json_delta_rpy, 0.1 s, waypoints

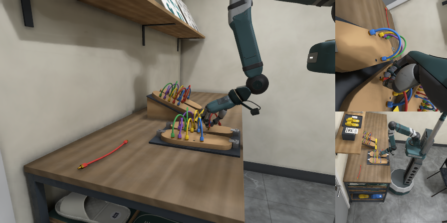R 457 50 58, 37 -30 -88, 80 59 14, 2, tips 16 38 124, 24 56 125, 6 53 125. Base. Camera 219 822 307, 48 -84 -25, -87 -50 1

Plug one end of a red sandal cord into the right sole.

{"arm": {"position": {"x": 0.1, "y": -0.1, "z": -1.4}, "rotation": {"roll": 0.0, "pitch": 0.1, "yaw": -0.1}, "grip": 0.00, "thumb": {"thumb_x": 0.2, "thumb_y": 14.3, "thumb_z": -5.3}, "index": {"index_x": -1.7, "index_y": -7.7, "index_z": -3.1}, "middle": {"middle_x": -0.6, "middle_y": -7.1, "middle_z": -3.3}}, "base": {"forward": 0.1, "left": 0.0, "turn_left": 0.0}}
